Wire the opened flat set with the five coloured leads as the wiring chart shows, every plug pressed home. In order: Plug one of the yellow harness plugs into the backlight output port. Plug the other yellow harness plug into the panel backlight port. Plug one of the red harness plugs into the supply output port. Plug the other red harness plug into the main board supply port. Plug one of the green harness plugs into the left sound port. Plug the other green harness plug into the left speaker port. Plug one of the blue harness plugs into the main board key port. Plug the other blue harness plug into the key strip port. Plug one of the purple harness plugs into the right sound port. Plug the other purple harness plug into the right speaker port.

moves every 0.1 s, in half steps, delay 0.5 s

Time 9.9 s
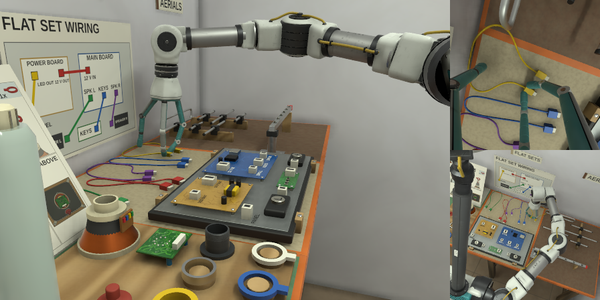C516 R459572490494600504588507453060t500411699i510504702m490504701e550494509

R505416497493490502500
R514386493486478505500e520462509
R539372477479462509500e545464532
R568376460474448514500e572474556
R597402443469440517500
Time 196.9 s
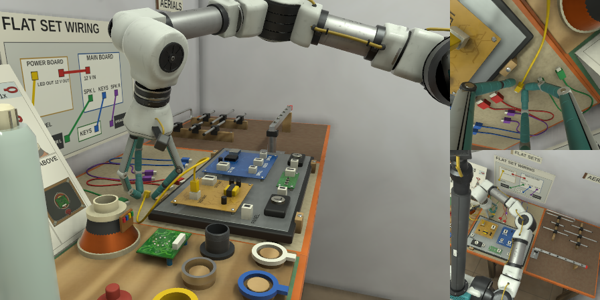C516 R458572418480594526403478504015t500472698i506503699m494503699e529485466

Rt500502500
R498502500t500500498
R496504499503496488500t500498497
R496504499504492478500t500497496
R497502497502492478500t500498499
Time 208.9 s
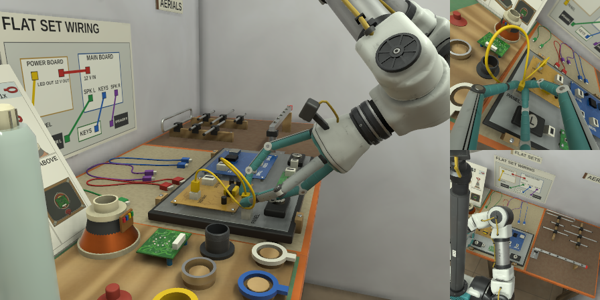C516 R510561390427563527529492595006t500482701i510499700m499501698e538459434

R509516506478500505500
R509518506476500504500
R507516506483500502500
hold
hold
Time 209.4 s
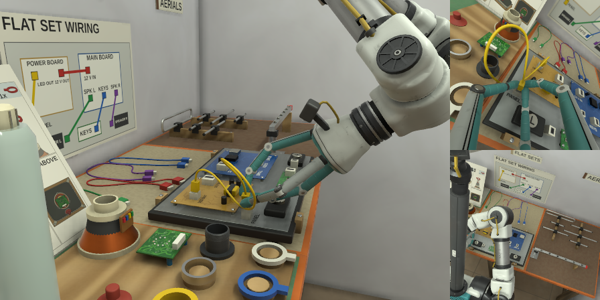C516 R510561390427563526529494596006t500482701i510499700m500501697e538459435

R506512501
hold
hold
R506510501501498496500
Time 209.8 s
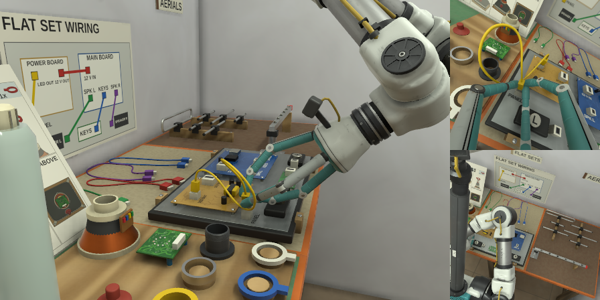C516 R511562390424562519529507595009t500482701i512497700m502500696e537459438

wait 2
R505512503
R507512506
R509512506
R508512508
hold
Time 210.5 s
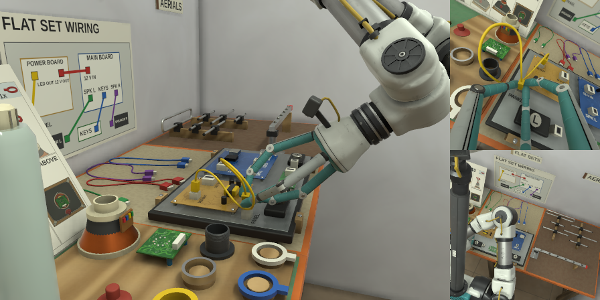C516 R511562390424563518529508595010t500482701i512497700m503500696e537460439

hold
hold
R505506503
R502500500
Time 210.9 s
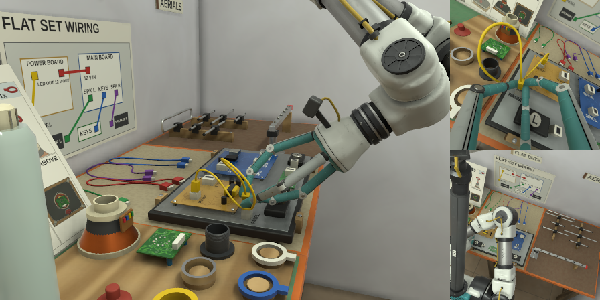C516 R511562391424563517529508595011t500481702i512496700m503499696e537460440

R500494498
R501490496
R501486496
R501480496
R501476496
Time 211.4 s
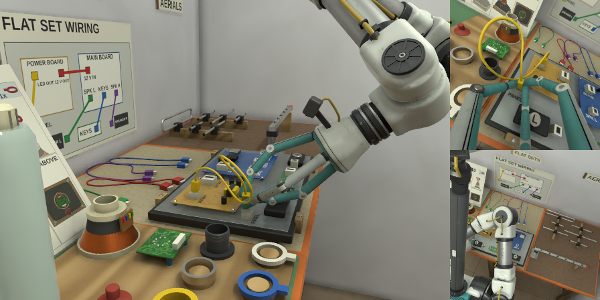C516 R511563391424563517528508596011t500481702i513496700m504499696e537460440

R500476498
R500482498
hold
R502494499
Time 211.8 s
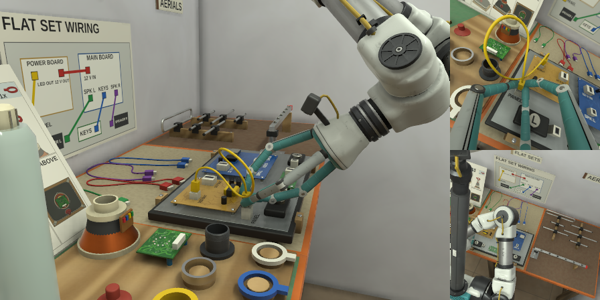C516 R511561391425563518529507596007t500482701i511498700m501501697e538459441

hold
hold
hold
R487474501510494492500e513480530
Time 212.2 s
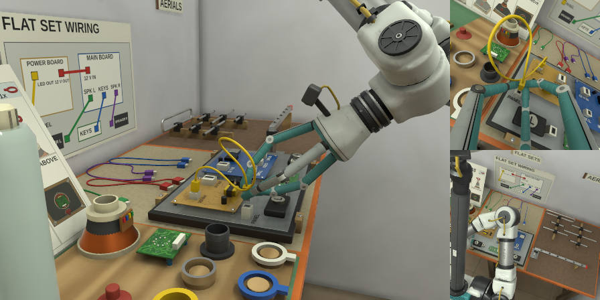C516 R511558390425564518528507596006t500483701i510499701m500501697e539457442

R473448508523486483500
R452424519537476470500
R437418529545468462500
R425426541549462455500
R422440546549456453500
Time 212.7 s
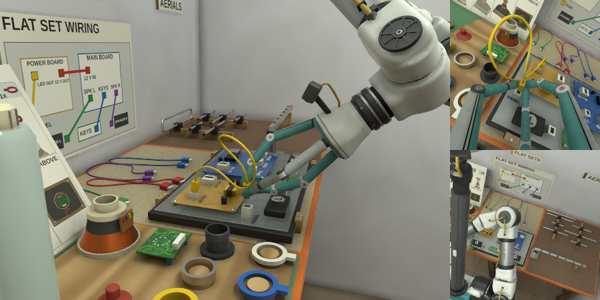C516 R511558390425564518529507596006t500483701i510499701m500501697e539457443

R419454551548454450500
R419468551546452450500
R417480551542450449500
R417492549540448448500
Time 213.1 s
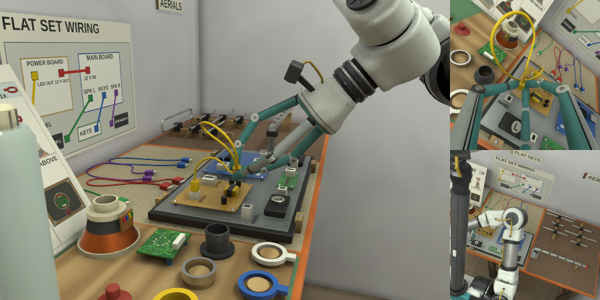C516 R505549393431570521519488598006t500483701i510499701m500501697e543452452

R416502546536448447500
R415512542535446445500
R414520538530444446500
R412530535529444445500
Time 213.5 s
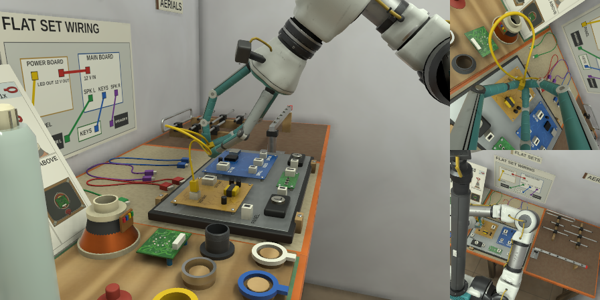C516 R494541401446580527489462592006t500483701i510499701m500501697e545453464

R413538533525444444500
R415548532521442443500
R420564529517442442500
R427580527513442443500
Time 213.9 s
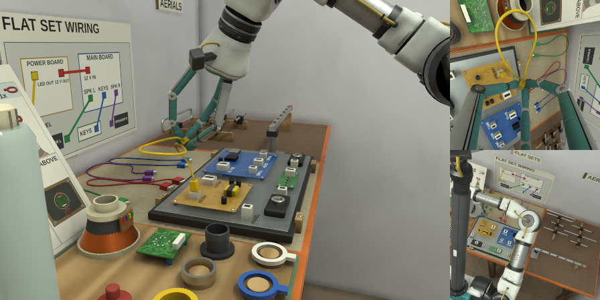C516 R481541409462587531453453575006t500483701i510499701m500501697e541460468

R444596518510450453500
R462604513506460462500
R480594505504474476500
R491574502
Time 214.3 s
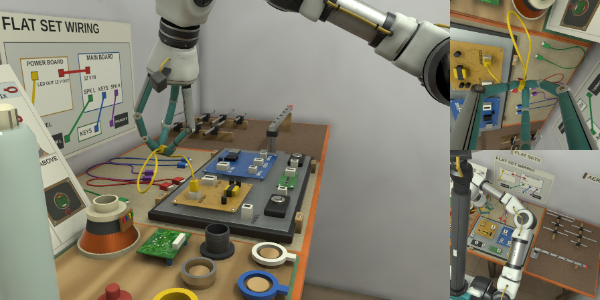C516 R469547415480592535421464550006t500483701i510499701m500501697e534470462

R498546500
hold
hold
hold
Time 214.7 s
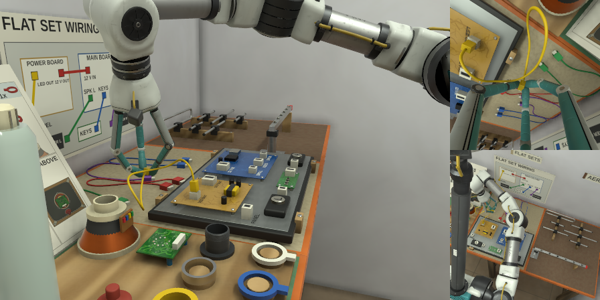C516 R460561419497593537404487524006t500483701i510499701m500501697e527484454

hold
hold
Rt500488499i494506498m496502502
Rt500490499i490509497m494504504
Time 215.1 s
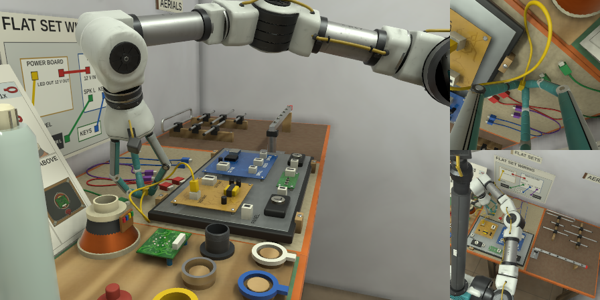C516 R458571420500593538402492518006t500483701i510499701m500501697e525490452

Rt500490499i488511496m493505505
Rt500491499i497501499m500501500
Rt500498500i503495501
Rt500502500i505494502m503498497
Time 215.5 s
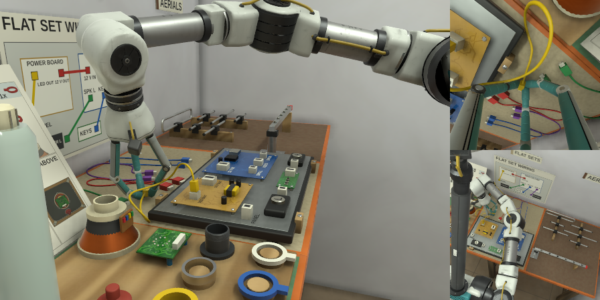C516 R458571420500593538402492518006t500483701i510500701m500501698e525491452

Rt500504500
Rt500502500i500498500
Rt500501500
Rt500501500
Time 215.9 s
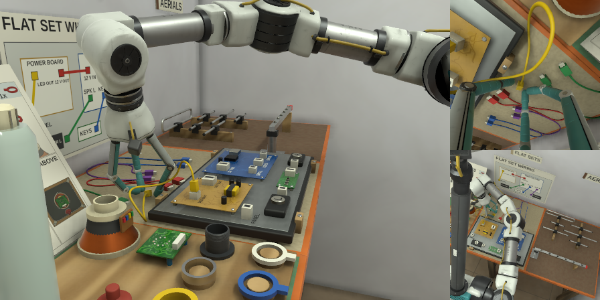C516 R458571420500593538402492518020t500468699i502508698m492504701e525491452

hold
hold
hold
hold
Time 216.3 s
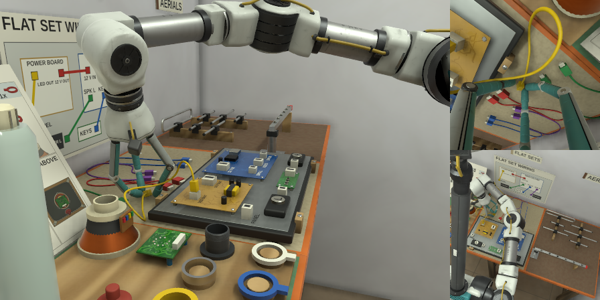C516 R459571420500593538402492518015t500472700i506504700m494503699e525491452

hold
R499490498
R496482499
R498470501
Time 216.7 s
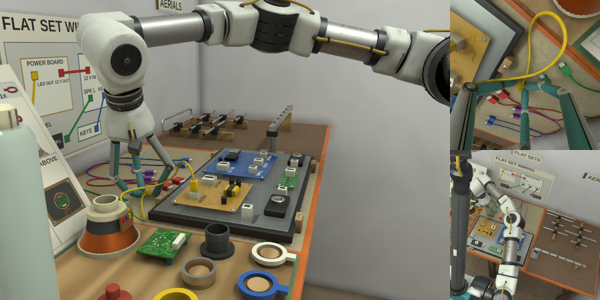C516 R459571420500593538402492518014t500473700i506503700m494503699e525491452

R500464506
R508462508
R510462509
R511472507
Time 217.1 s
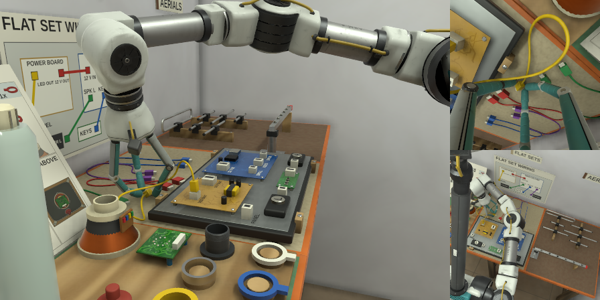C516 R458571420500593538402492518014t500473700i506503700m494503699e525491452

hold
hold
hold
hold
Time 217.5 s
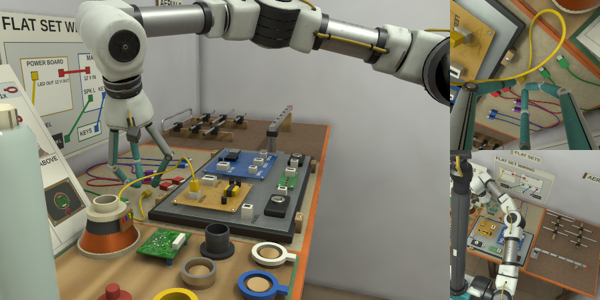C516 R458566421499593538402492518014t500473700i506503700m494503699e525488452

hold
hold
hold
hold
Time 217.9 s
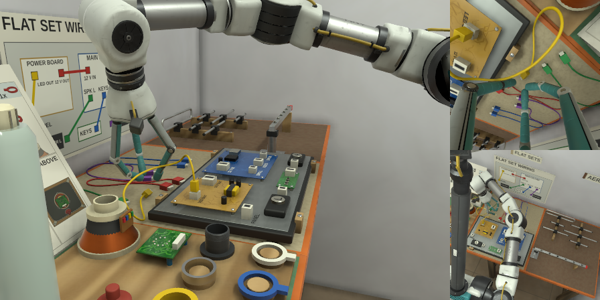C516 R459563422499593538402492518014t500473700i506503700m494503699e526486454

hold
hold
hold
hold
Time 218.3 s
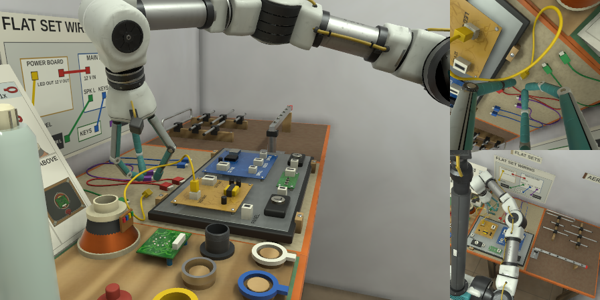C516 R459563422500593538402492518014t500473700i506503700m494503699e526486454

hold
hold
hold
hold
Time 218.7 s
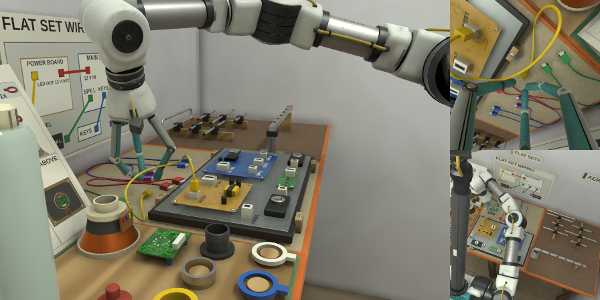C516 R459563422500593538402492518014t500473700i506503700m494503699e526486454

hold
hold
hold
hold
